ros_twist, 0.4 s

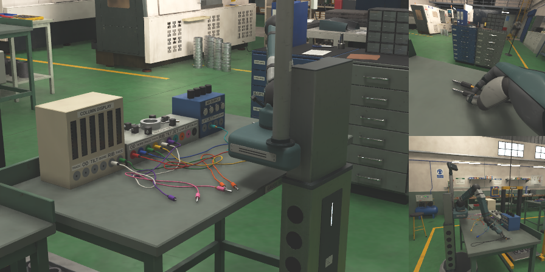R 459 -472 13, 59 -6 -80, 2 -100 9, 1, tips 19 35 124, 16 58 125, 6 44 68. Base. Camera -1111 1775 767, 62 -73 -28, -76 -65 0

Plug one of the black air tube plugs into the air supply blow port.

twist: {linear: {x: -0.026, y: 0.112, z: 0.095}, angular: {x: 0.01, y: -0.01, z: 0.08}}
gripper: {position: 0.000}
thumb: {thumb_x: -0.001, thumb_y: -0.013, thumb_z: 0.006}
index: {index_x: -0.004, index_y: 0.015, index_z: 0.006}
middle: {middle_x: 0.000, middle_y: 0.000, middle_z: -0.008}
cmd_vel: {linear: {x: 0.000, y: 0.000}, angular: {z: 0.000}}
